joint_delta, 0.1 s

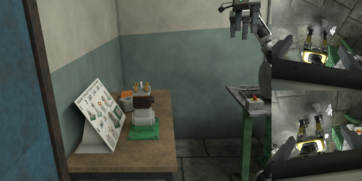R joints 159 34 -113 94 -34 107 -123, 308 -152 472, 0 0 -100, 0 -100 0, 110. L joints 151 9 -117 54 147 -115 43, 397 84 526, 0 0 -100, 0 -100 0, 110. Torso joints 429. Base. Camera 895 1034 616, -5 -95 -30, -99 8 -8

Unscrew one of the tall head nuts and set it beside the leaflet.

R504503501504502501503500 L505502501506502501504500 B522500507
